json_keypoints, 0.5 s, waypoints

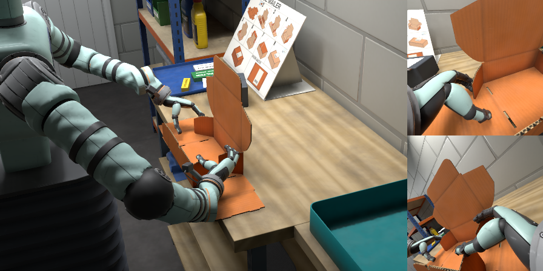R 424 -91 932, -4 100 -7, 99 5 12, 65, tips 17 3 106, 18 79 106, 8 82 105. L 425 148 892, 4 -63 -78, -100 -5 -1, 56, tips 13 -5 105, 18 -75 105, 4 -73 105. Base. Camera 107 -1246 1659, 22 85 -49, 96 -28 -7
{"right": {"points": [429.5, -210.6, 940.7, 382.1, -93.2, 927.0, 466.6, -88.8, 937.2], "thumb": [17.5, 2.5, 105.8], "index": [18.0, 79.0, 105.9], "middle": [7.9, 81.6, 105.1]}, "left": {"points": [419.3, 223.5, 984.8, 386.6, 145.9, 891.2, 462.6, 150.0, 892.1], "thumb": [12.7, -5.3, 104.6], "index": [18.0, -75.3, 105.0], "middle": [3.9, -72.6, 105.3]}, "base": [0.0, 0.0, 0.000]}

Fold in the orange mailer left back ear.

{"right": {"points": [430.3, -211.6, 936.3, 380.8, -94.2, 922.9, 469.6, -89.8, 932.4], "thumb": [12.3, -1.4, 105.0], "index": [18.0, 79.6, 106.2], "middle": [3.8, 81.4, 105.4]}, "left": {"points": [389.9, 138.6, 988.3, 390.1, 73.8, 882.9, 448.2, 89.5, 890.8], "thumb": [12.4, -7.5, 104.2], "index": [18.1, -71.3, 105.3], "middle": [3.9, -71.1, 105.5]}}
